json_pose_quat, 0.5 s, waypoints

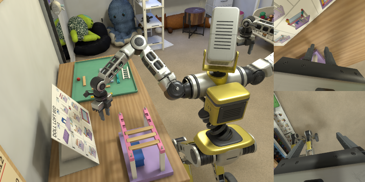R 319 -338 221, 0 0 -100, 0 -100 0, 110. L 109 587 127, 0 0 -100, 71 -70 0, 34. Base. Camera -772 552 913, 79 -13 -60, -22 -97 -8
{"right": {"position": [0.319, -0.338, 0.221], "rotation": [0.000, 1.000, -0.001, 0.001], "gripper": 0.110}, "left": {"position": [0.109, 0.587, 0.127], "rotation": [0.001, -0.922, -0.387, -0.002], "gripper": 0.034}, "base": [0.000, 0.000, 0.000]}

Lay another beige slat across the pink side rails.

{"right": {"position": [0.320, -0.338, 0.220], "rotation": [0.000, 1.000, -0.001, 0.000]}, "left": {"position": [0.110, 0.587, 0.127], "rotation": [0.002, -0.922, -0.387, -0.001]}, "base": [0.110, 0.000, 0.004]}
